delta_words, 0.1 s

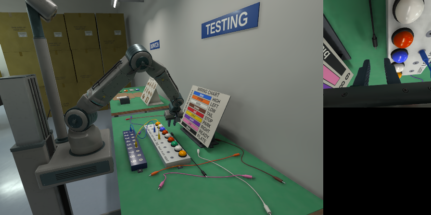R 42 433 1079, -13 87 48, -96 0 -27, 27. Base. Camera 514, -2 28 96, 100 6 0

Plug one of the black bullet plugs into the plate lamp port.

R right 2 down 15 tipaway 0 B500500500
